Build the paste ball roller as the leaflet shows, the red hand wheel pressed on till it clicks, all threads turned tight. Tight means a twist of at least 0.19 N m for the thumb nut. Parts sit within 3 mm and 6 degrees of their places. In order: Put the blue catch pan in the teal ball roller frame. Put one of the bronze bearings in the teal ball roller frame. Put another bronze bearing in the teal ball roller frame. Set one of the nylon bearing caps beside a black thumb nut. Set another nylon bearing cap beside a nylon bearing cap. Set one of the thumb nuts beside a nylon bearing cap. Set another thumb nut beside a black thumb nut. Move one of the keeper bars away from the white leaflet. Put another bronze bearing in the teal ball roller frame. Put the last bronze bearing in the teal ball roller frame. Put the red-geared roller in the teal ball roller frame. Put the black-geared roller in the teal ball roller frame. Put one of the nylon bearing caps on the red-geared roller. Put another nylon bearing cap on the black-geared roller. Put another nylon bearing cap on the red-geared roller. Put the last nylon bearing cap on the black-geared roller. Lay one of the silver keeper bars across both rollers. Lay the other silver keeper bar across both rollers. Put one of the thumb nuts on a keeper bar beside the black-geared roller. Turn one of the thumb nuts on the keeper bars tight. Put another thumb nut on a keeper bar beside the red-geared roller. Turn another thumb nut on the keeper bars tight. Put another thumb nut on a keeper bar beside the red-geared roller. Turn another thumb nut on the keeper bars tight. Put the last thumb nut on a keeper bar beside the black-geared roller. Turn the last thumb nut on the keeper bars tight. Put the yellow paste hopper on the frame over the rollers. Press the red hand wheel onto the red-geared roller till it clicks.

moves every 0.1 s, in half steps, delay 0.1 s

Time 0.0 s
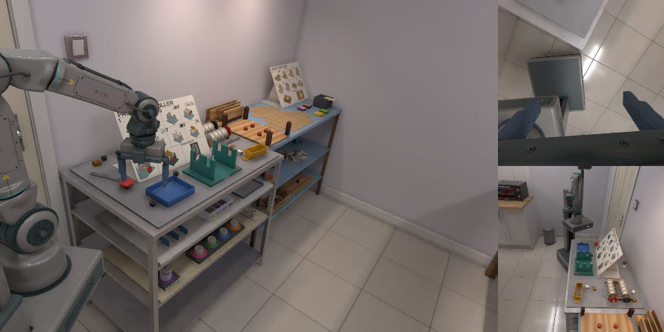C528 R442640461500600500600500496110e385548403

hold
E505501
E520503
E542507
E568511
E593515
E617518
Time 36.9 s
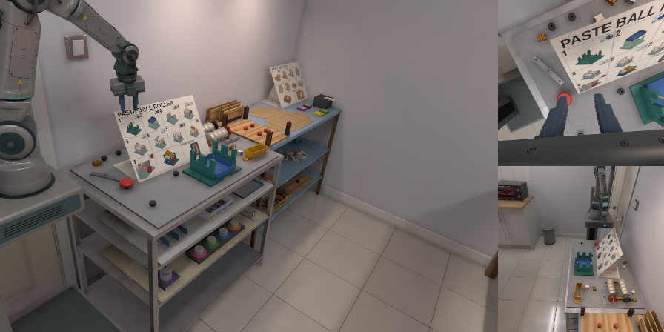C528 R400624555495597522577490563035e368520480

R404580467507422479500
R411588487501420473500
R421588505496426472500
R428584515494432472500
R434580520491436475500
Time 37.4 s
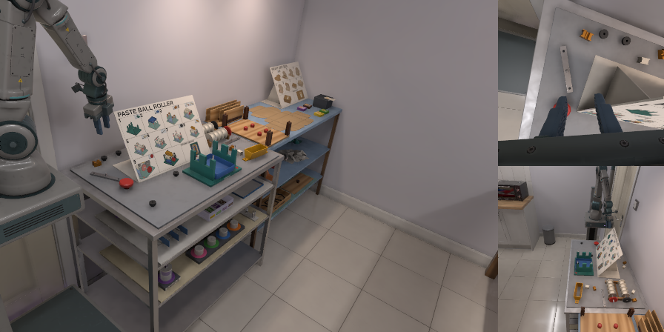C528 R377645550500598522519478596035e364520480

R440576523489440476500e521530597
R444576527489440476500e510538606
R446586540489434476500e492550625
R448598555488428475500e474566638
R466600573490432479500e476580632
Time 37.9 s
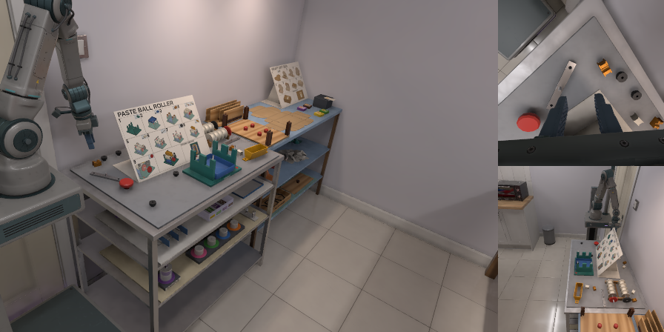C528 R362667558510598515459490591035e368529507

R488592582493440485500
R503576566497458492500
R504558542500476494500
R503530520500490497500
R502508507
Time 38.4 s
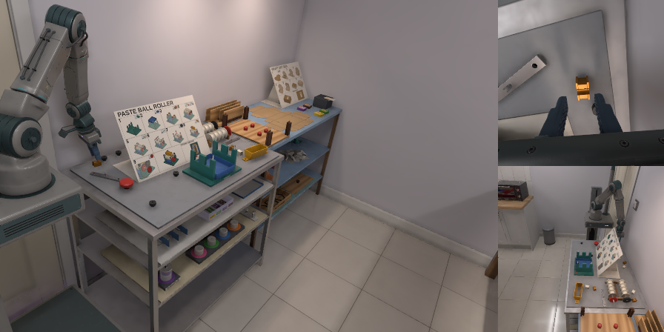C528 R359687573514598515427500568035e365547533

hold
hold
hold
hold
hold
hold
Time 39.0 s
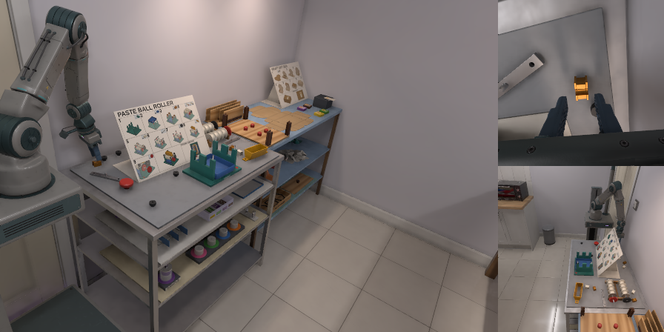C528 R359687573514598515427500568035e365548534

hold
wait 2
R497520500501502499500
R496540502
R496546502
R499534501
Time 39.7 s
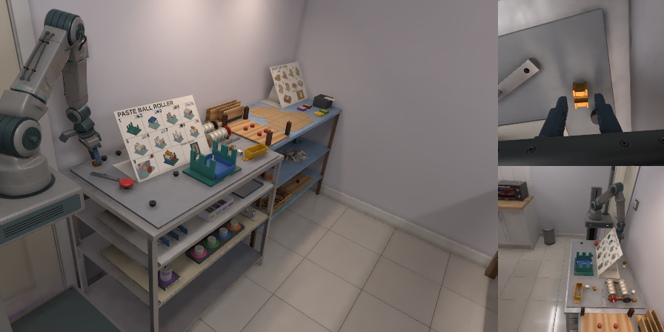C528 R359692574515598515427500569035e362551537

R501518499
hold
hold
R500500500500500500465
hold
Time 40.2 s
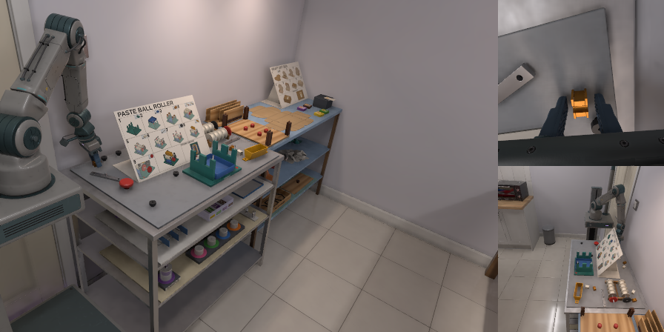C528 R359696574515598515427500569035e360555540

hold
hold
R499496499
R500484497
R501472499
R501464499
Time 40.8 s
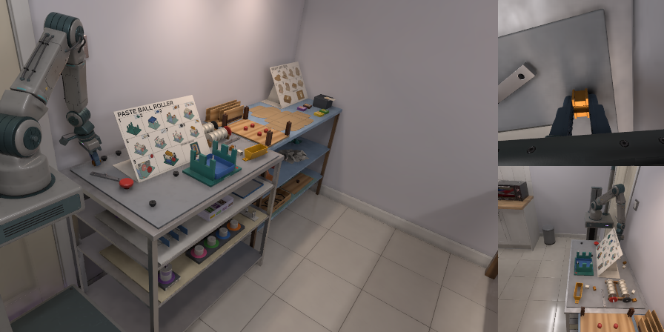C528 R359693573515598515427500569019e360552538

R500464500
R500478500
R500492500
hold
hold
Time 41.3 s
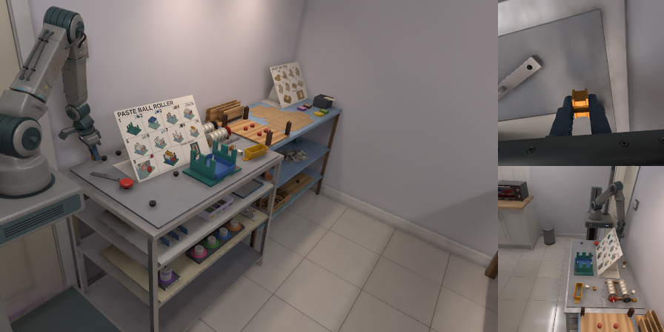C528 R359688573515598515427500569019e362549535

R493482485501506501500
R484460468500512503500
R475432445499520501500
R477416428497526503500
R501406424499534504500
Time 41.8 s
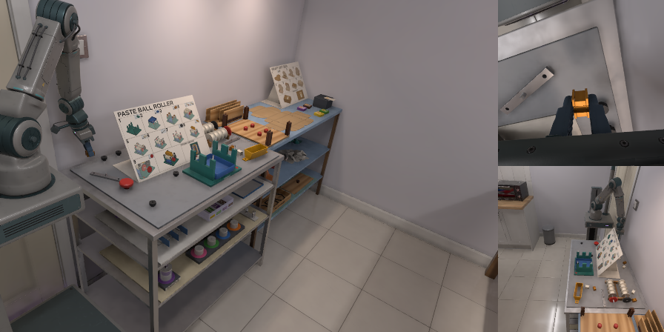C528 R355679566516598514435500576019e361542528

R535408426499538504500
R575420439496540504500
R602436454496540504500
R617446467497538503500
R621452474499536501500
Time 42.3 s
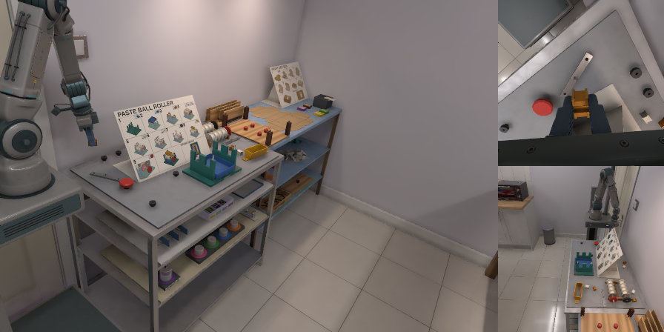C528 R370658550515599507464499593019e367527502

R624456486497536500500
R627462497499536499500
R629470507499534499500
R628474514499532499500
R629478524499530499500
